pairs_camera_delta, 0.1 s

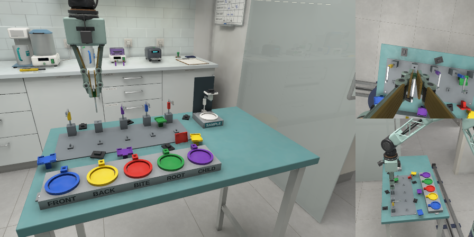R -305 -103 807, -3 91 42, 94 -12 33, 11. Base. Camera 411, 2 -91 -41

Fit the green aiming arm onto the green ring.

position x=+25 y=-4 z=-19 rotation rx=-0.4 ry=+0.0 rz=+0.1 grip=-3 | base forward=+0 left=+0 turn_left=+0.0
